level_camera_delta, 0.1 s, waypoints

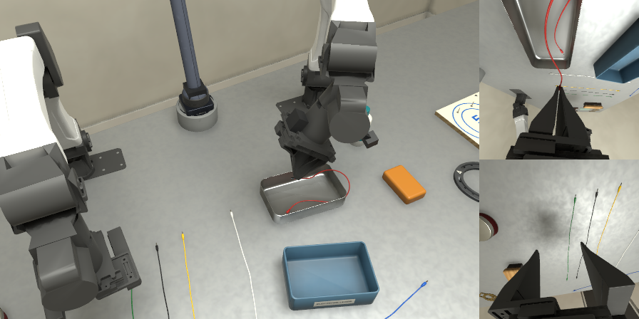R -232 612 321, 4 100 -1, 89 -3 46, 75. L 108 612 514, -53 83 -14, 16 -7 -98, 4. Camera 732, 0 74 67, 100 1 0

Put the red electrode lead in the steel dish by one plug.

R500500500 L485560507511486483496
